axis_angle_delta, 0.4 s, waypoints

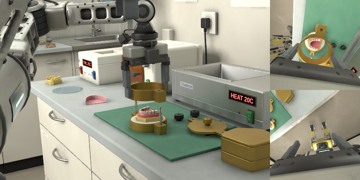R 278 29 1249, 0 0 -100, 0 -100 0, 110. L 369 457 1021, 0 0 -100, 94 35 0, 102. Base. Camera 212 -593 1271, 11 97 -23, 99 -13 -4

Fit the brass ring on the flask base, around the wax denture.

right position: 0.0 0.0 0.0
left position: 0.0 -0.1 -0.5; rotation: -0.73 0.69 0.00 0.2; gripper: 8.8
